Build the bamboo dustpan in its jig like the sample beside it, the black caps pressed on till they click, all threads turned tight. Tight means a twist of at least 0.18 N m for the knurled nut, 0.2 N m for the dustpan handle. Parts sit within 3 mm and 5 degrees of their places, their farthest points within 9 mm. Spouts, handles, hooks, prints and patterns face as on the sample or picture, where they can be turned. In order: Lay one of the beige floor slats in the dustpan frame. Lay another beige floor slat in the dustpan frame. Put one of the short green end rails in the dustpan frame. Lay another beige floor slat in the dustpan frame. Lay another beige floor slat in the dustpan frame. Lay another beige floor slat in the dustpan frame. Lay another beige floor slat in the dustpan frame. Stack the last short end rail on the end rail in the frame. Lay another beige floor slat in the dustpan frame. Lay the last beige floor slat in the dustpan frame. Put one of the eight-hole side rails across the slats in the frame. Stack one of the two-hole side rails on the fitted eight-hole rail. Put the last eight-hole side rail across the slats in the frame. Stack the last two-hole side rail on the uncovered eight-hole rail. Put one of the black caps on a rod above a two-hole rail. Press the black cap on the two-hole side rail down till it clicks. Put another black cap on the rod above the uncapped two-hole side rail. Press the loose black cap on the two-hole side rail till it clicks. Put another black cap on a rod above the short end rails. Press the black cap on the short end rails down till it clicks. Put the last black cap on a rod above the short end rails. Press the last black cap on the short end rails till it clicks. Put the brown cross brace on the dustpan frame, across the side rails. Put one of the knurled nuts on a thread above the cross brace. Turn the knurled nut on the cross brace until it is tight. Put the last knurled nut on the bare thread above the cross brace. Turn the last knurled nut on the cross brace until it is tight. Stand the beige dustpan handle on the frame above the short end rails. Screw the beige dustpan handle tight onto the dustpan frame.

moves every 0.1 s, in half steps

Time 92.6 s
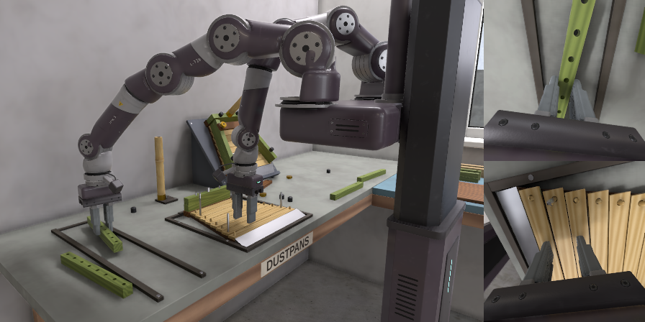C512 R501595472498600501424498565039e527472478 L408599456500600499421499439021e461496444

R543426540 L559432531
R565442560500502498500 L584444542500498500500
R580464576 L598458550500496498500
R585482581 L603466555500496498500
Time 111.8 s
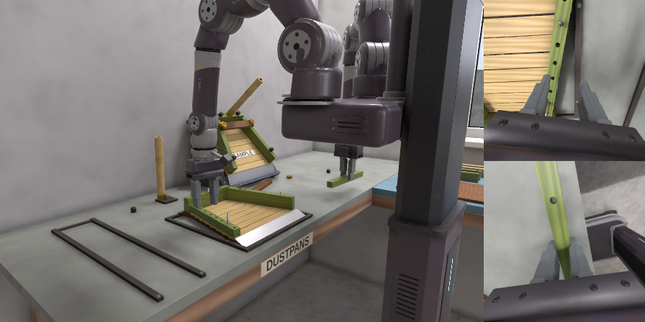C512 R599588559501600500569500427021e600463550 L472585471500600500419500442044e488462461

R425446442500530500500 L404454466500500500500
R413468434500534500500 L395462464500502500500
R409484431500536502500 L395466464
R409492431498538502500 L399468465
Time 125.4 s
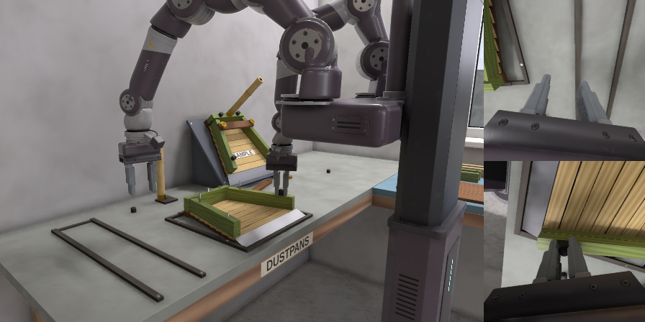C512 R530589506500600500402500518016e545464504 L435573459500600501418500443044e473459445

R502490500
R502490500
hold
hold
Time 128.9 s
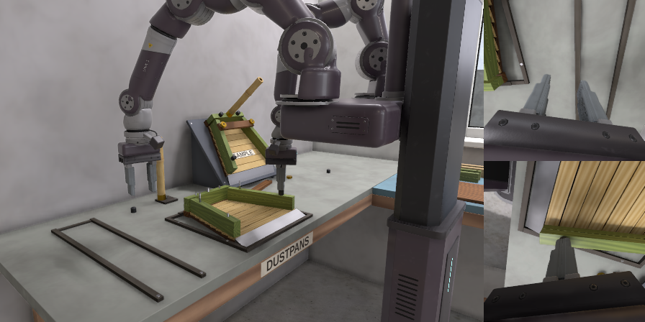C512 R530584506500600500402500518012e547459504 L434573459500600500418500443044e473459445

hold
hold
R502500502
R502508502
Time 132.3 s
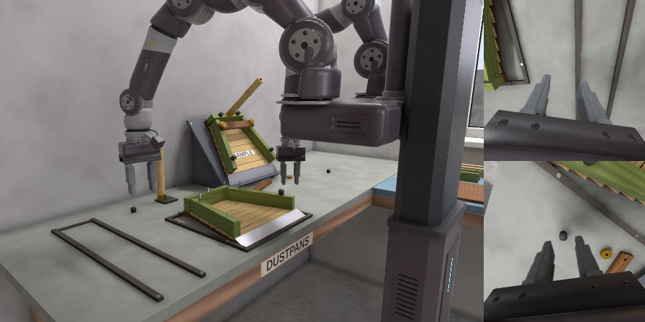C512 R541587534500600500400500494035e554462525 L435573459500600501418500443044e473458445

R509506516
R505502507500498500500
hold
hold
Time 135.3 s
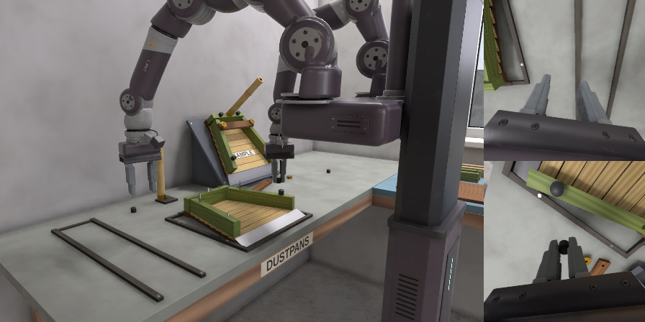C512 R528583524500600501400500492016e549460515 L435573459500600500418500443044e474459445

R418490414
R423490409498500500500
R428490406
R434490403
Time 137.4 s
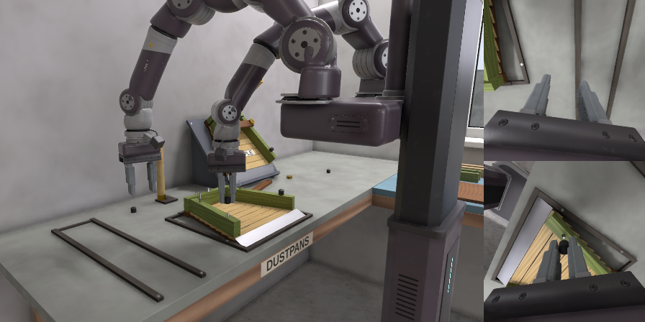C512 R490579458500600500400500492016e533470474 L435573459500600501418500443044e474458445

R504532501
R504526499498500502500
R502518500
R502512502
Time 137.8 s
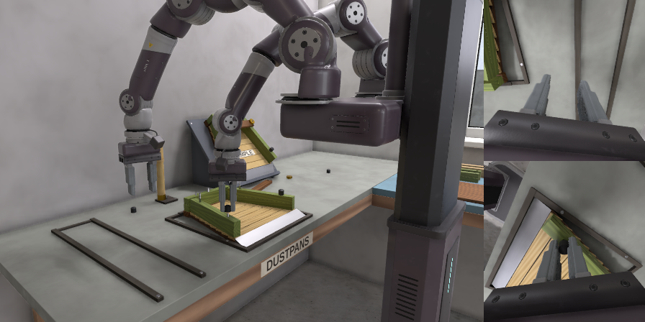C512 R490585458499600499400499492016e533474473 L435573459500600501418500443044e474458445

R504510501
R502504500
R502500500
hold
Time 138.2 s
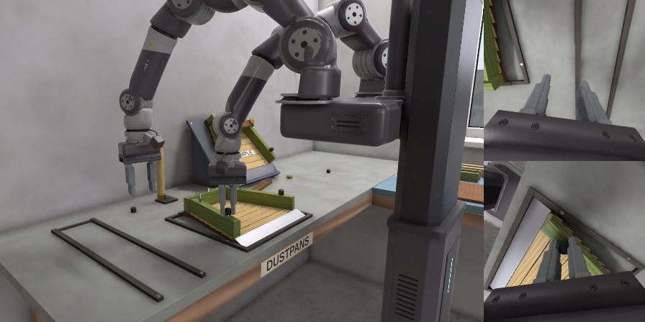C512 R490586458499600499400499492016e532475473 L435573459500600501418500443044e474458445

hold
R502498500500500500510
hold
hold
hold
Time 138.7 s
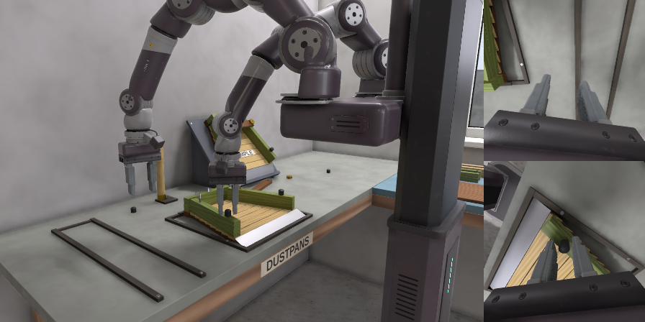C512 R490586458499600499400499492026e532475473 L435573459500600501418500443044e474458445

R504494501
R504484501
R502476500
R502476500
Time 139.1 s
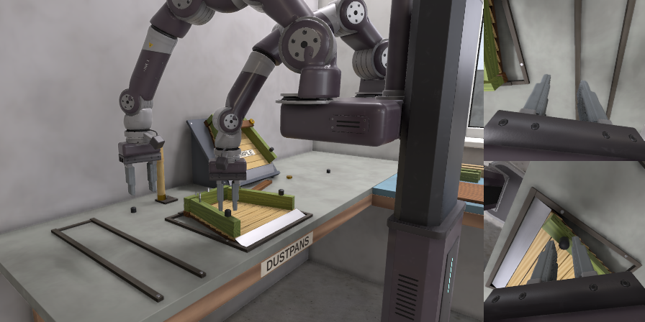C512 R490583458499600499400499492026e533473474 L435573459500600501418500443044e474458445

R502482500
hold
hold
hold
R504498501500500500474
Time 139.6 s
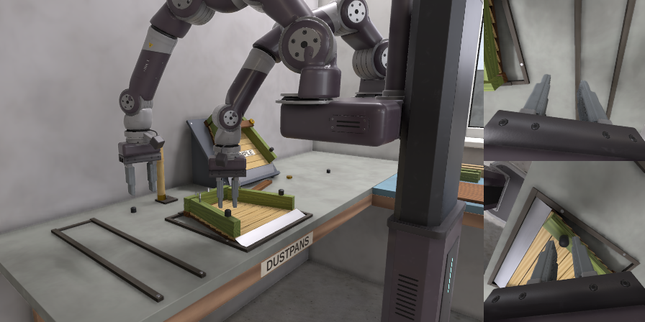C512 R490582458499600499400499492026e533471474 L435573459500600501418500443044e474459445

hold
hold
hold
R502504500
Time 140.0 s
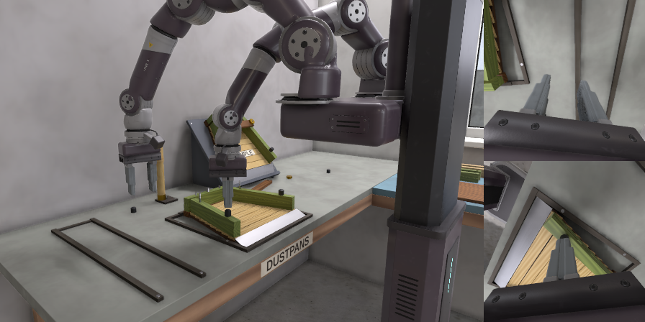C512 R490582458499600499400499492000e533471474 L435573459500600501418500443044e474458445

R502510500
R502516500
R502520500
R502522502
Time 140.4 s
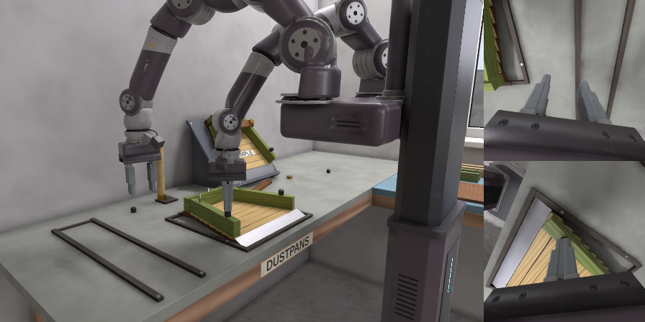C512 R490584458499600499400499492000e533474473 L435573459500600501418500443044e474458445

R504526501
R504530501
hold
R504522501
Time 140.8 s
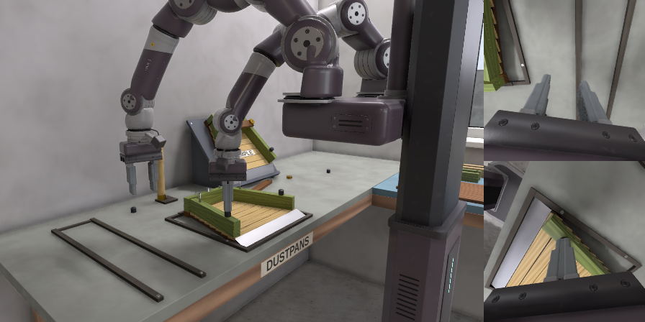C512 R490584458498600499400498492000e532474473 L435573459500600501418500443044e474459445

R504510501
R504500501
R504494501
R502492502500500502527
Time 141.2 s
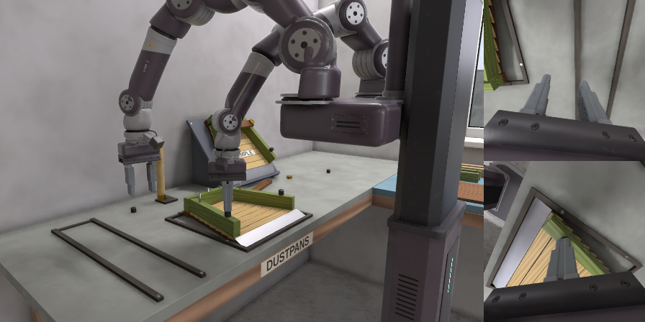C512 R490584458499600499400499492000e533473473 L434573459500600501418500443044e474459445

R504492501
hold
hold
R502504500
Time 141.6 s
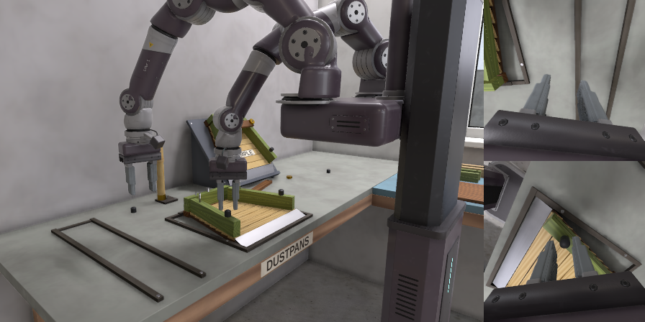C512 R490583458498600500400498492027e533472473 L435573459500600501418500443044e474458445

R502512500
R502518500
R502518500
R502512502
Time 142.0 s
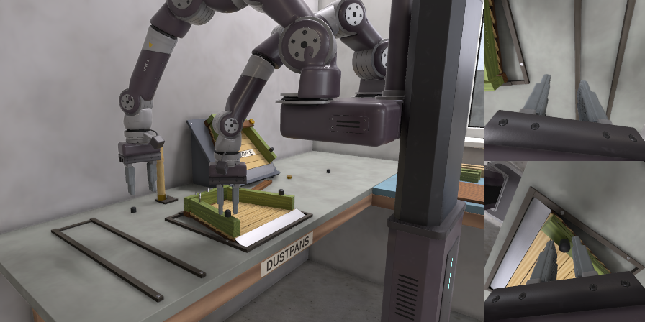C512 R490586458499600500400499492027e532475473 L435573459500600501418500443044e474458445

hold
hold
hold
R502498500500500500473
hold
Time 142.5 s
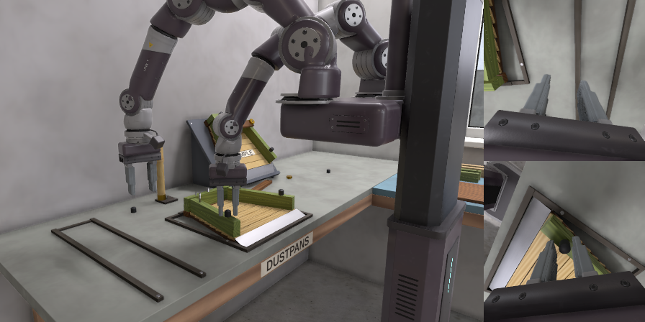C512 R490587458499600500400499492023e532476473 L435573459500600501418500443044e474458445

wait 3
R502496500
hold
hold
R502494500500500500513
hold
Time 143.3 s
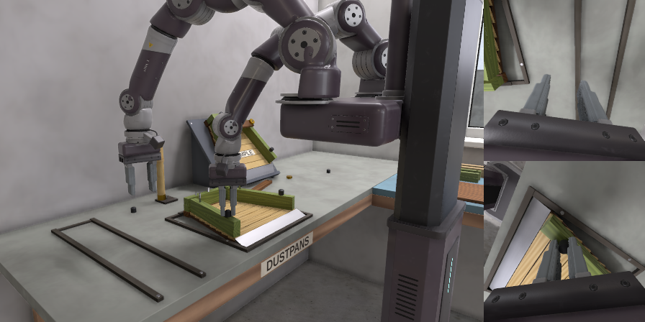C512 R490587458499600500400499492027e532476473 L435573459500600501418500443044e474458445

hold
R504500501
R504496501
R504486501
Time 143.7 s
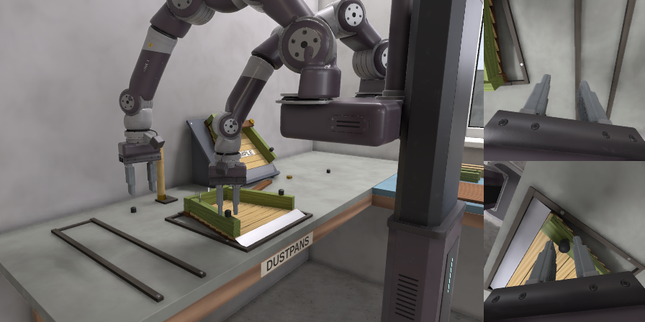C512 R490586458499600500400499492029e532475473 L435573459500600501418500443044e474458445

R504470501500500500515
R509454504
R516454511
R528470519
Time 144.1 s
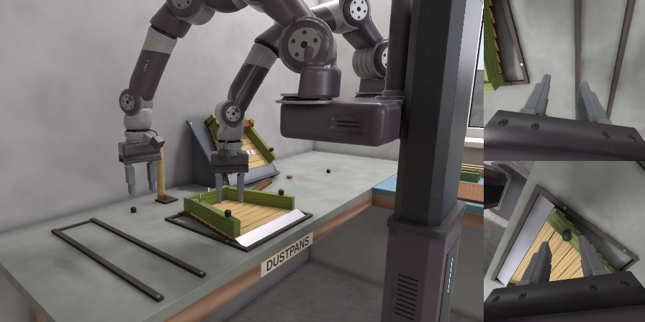C512 R492578460499600500400499492044e534468474 L435573459500600501418500443044e474458445

R533486520
R525496515
R514500509500500500500
hold
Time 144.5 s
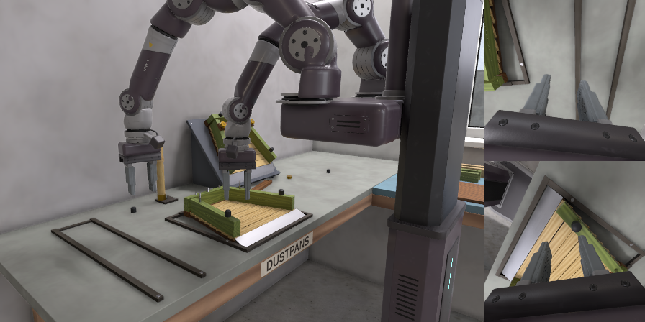C512 R496578463499600499400499492044e536465476 L435573459500600501418500443044e474459445

hold
hold
B503498500
B512492500
R502500502 B524484500
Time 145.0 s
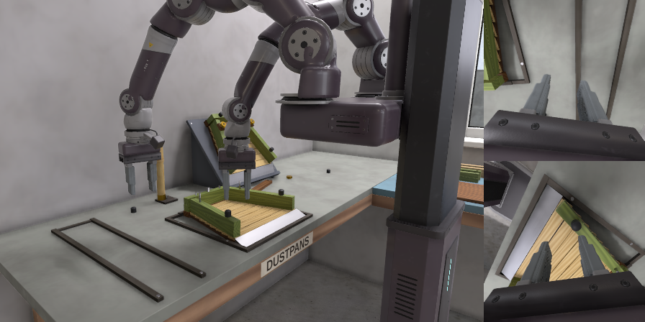C512 R495577464499600500400499492044e536465478 L434573460500600501418500443044e473459448

B536476500
B545469500
B550466500
B550466500
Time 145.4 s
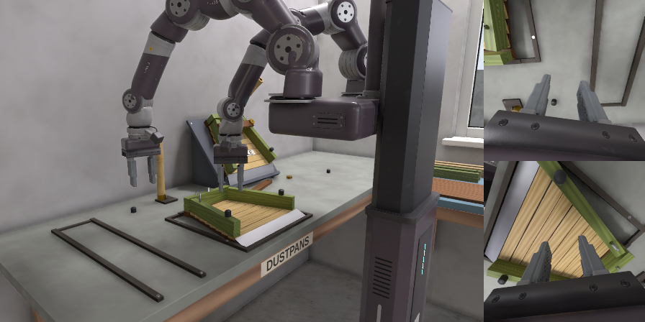C512 R490578485499600500400499492044e530465498 L429573481500600500418500443044e468458468

R502498498 B547468500
B540473500
B530480500
B517488500
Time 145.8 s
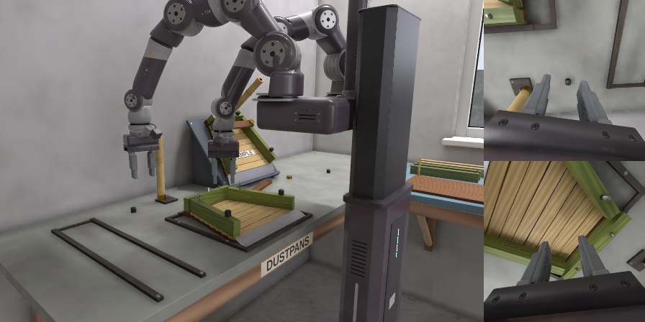C512 R484578505499600499400499492044e525465518 L423573501500600500418500443044e463458487

hold
hold
hold
hold
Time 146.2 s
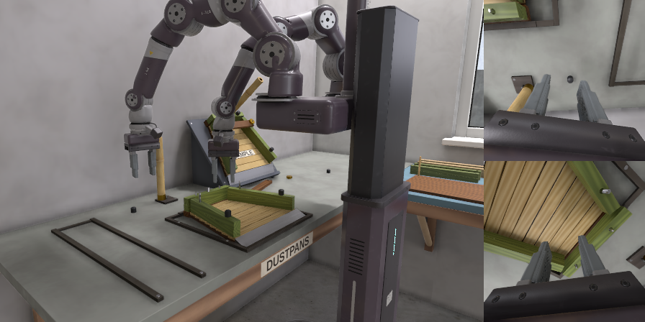C512 R485578505499600500400499492044e525465519 L424573502500600501418500443044e462458489

hold
hold
hold
hold
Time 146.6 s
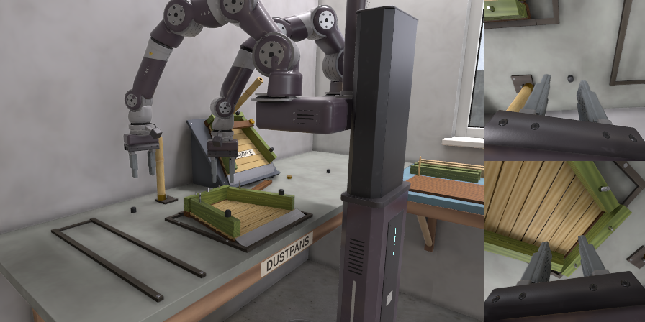C512 R484578507499600499400499492044e525465520 L423573503500600500418500443044e462459489

hold
hold
R505488505500500500491 L495508505500500500492
R511476512 L487518509
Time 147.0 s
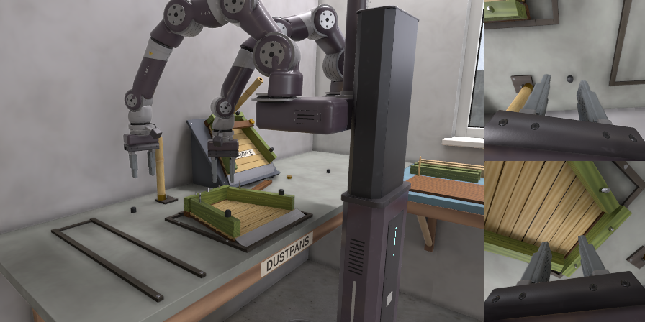C512 R485577506499600500400499492043e525464520 L423574503500600501418500443043e462459489

R528470529 L474536515
R549472549502500498500 L463552520498502500500
R565484571e535466542 L460556522
R573496581e534474546 L463550520
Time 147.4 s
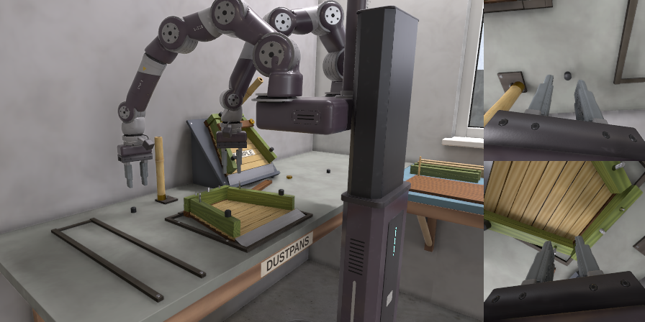C512 R492572516499600500400499492035e530456525 L416583506501600499417500444036e457472492

R580504584 L474534513
R580504582 L484518509
R580510584 L495508503
R578510584
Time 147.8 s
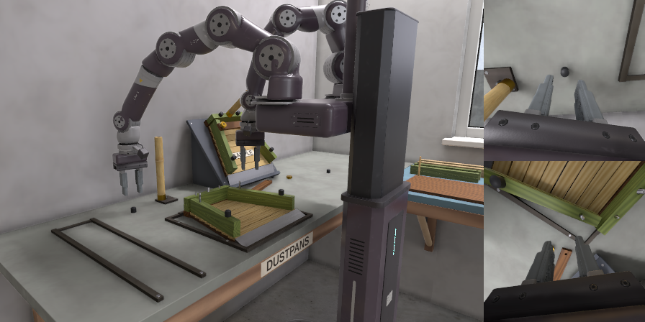C512 R508574533499600500400499492035e536452536 L411589508501600499417500444036e455479493

R580510584
R580510584
R578510584500500500500
R578510584
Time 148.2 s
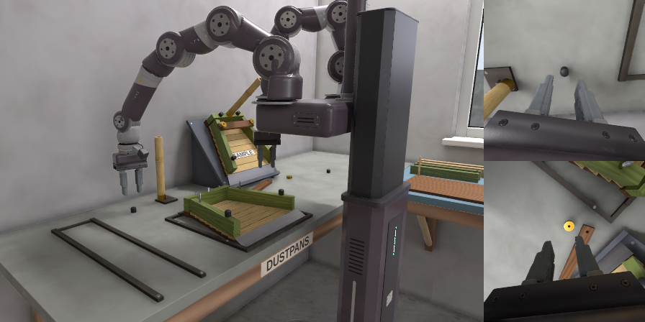C512 R523576551499600499400499492035e540451548 L411589508500600500417500444036e455479493

R578510584
R580510582
R580510582
R578510582
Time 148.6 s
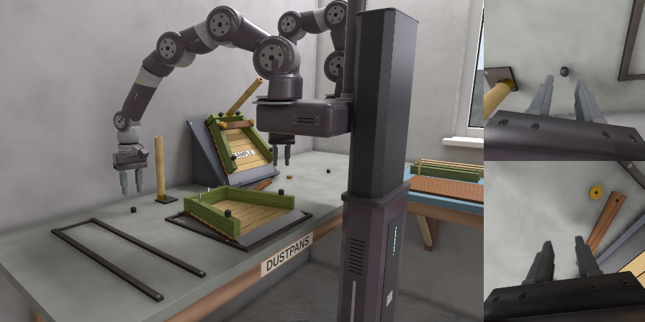C512 R539578568500600500400500492035e546452564 L411589508500600500417500444036e455479493

R574510583
R572508586
R574508587
R574508587
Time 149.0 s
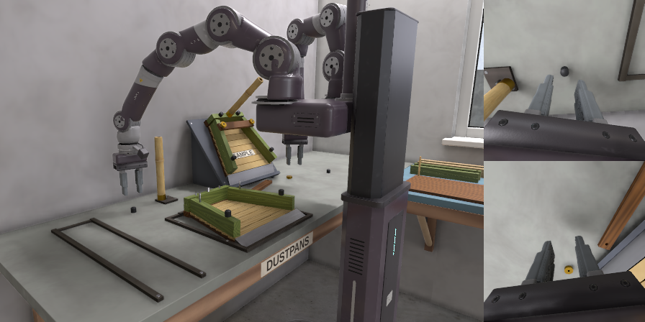C512 R554581585499600499400499492035e558454581 L411589508500600500417500444036e455479493

R573506589
R575508589
R575508589
R575508589
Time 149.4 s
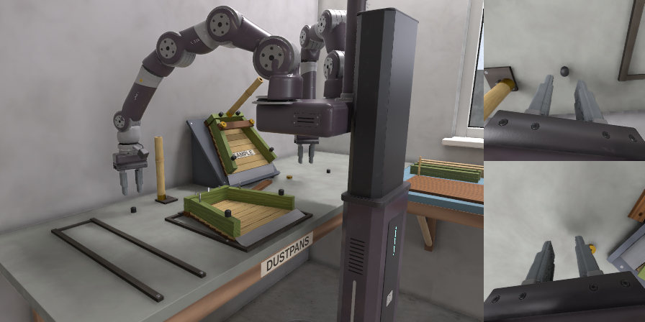C512 R569583603499600500400499492035e572457596 L411589508500600500417500444036e455479493

R577508589
R577508589
R577510589
R577510589500500500500
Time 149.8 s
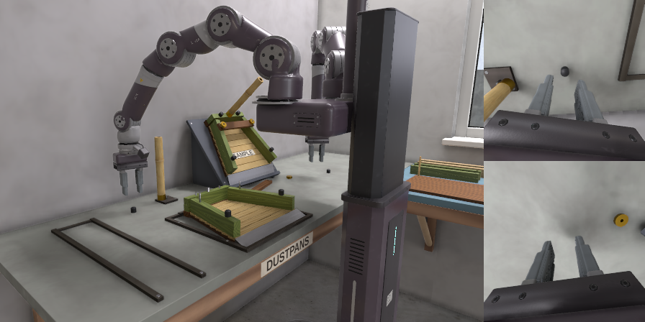C512 R584585620500600500400500492035e585459611 L412589508500600500417500444036e455479493

R575508589
R570506586
R561506571
R551506553
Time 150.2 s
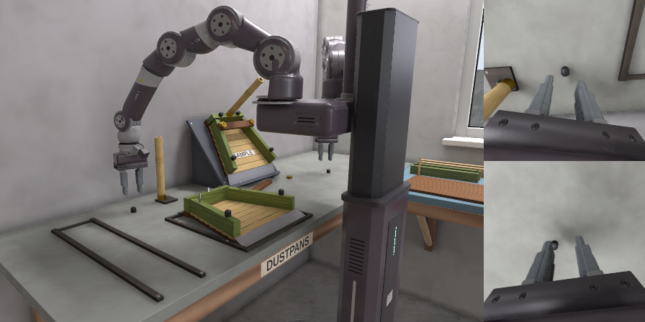C512 R599587637499600499400499492035e596464615 L412589508500600500417500444036e455479493

R536504536
R523502522504500497500
R510500510
hold
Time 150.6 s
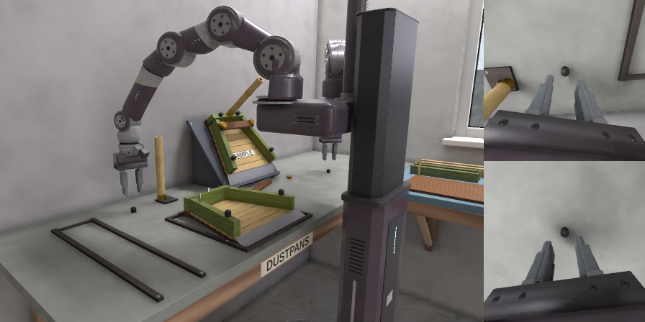C512 R604588643500600500400500492035e599467615 L412589508500600499417500444036e455479493

hold
hold
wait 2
R499498496 L499500496
L497500496
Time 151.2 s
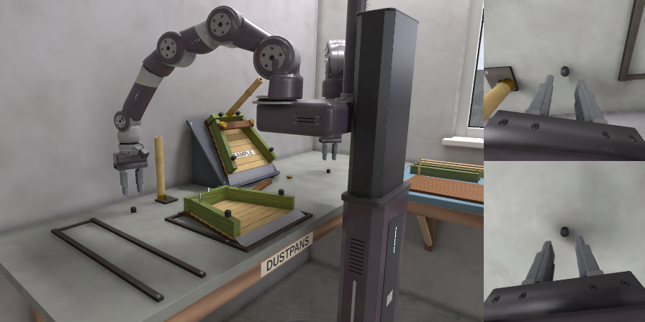C512 R604588643500600501400500492035e599467615 L412589508500600499417500444036e455479493

R499498496
hold
hold
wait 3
R500506498
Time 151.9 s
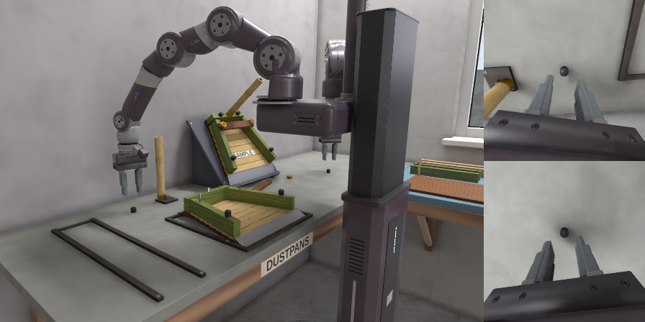C512 R604588643500600501400500492035e599467615 L411589508500600500417500444036e455479493

R500518498
R502536498
R502548500
R502550498
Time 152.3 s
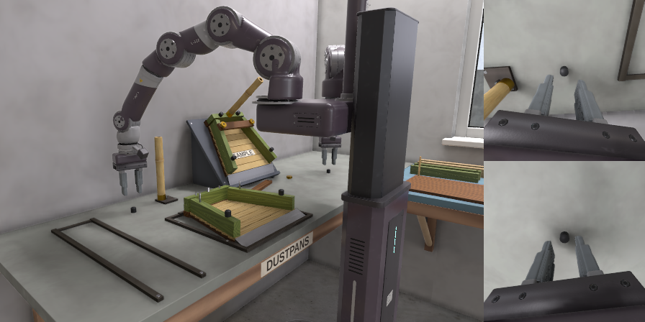C512 R604595643500600500400500492035e599473617 L411589508500600500417500444036e455479493

R500544498
R500532498
R500520498
hold
